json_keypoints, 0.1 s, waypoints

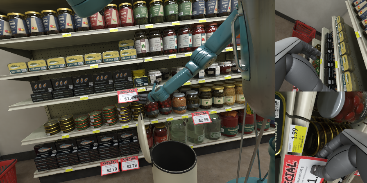R 731 -141 625, 96 26 11, 25 -59 -77, 3, tips 15 34 124, 21 52 125, 4 53 125. L 594 78 1112, 68 -66 -32, -52 -74 42, 96, tips 15 12 123, 21 -106 124, 4 -106 125. Camera 158 509 872, 63 -74 -23, -78 -62 -12
{"right": {"points": [615.3, -172.3, 611.5, 727.7, -134.5, 633.5, 733.4, -148.3, 615.6], "thumb": [14.9, 34.4, 124.5], "index": [20.8, 52.2, 125.3], "middle": [3.9, 53.4, 125.3]}, "left": {"points": [512.3, 157.2, 1150.8, 563.4, 34.9, 1136.1, 624.1, 121.2, 1087.8], "thumb": [15.1, 11.9, 123.1], "index": [21.2, -105.6, 124.3], "middle": [4.1, -106.1, 125.3]}}

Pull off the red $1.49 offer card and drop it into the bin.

{"right": {"points": [615.0, -172.0, 612.3, 727.8, -135.2, 633.1, 732.7, -147.0, 617.7], "thumb": [16.3, 47.1, 121.0], "index": [20.8, 48.5, 123.2], "middle": [3.9, 51.5, 123.7]}, "left": {"points": [512.3, 157.2, 1150.9, 563.4, 35.0, 1136.1, 624.1, 121.2, 1087.8]}}
